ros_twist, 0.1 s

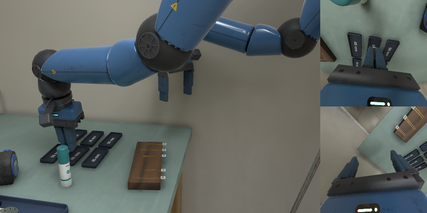R 545 -30 140, 0 0 -100, 0 100 0, 94. L 617 299 50, 11 -17 -98, 82 57 0, 9. Camera -86 625 401, 69 -65 -32, -68 -73 0

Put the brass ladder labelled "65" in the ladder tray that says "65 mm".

right_twist: {linear: {x: 0.000, y: 0.000, z: 0.000}, angular: {x: 0.00, y: 0.00, z: 0.00}}
right_gripper: {position: 0.094}
left_twist: {linear: {x: -0.002, y: -0.003, z: -0.037}, angular: {x: 0.00, y: 0.00, z: 0.00}}
left_gripper: {position: 0.006}
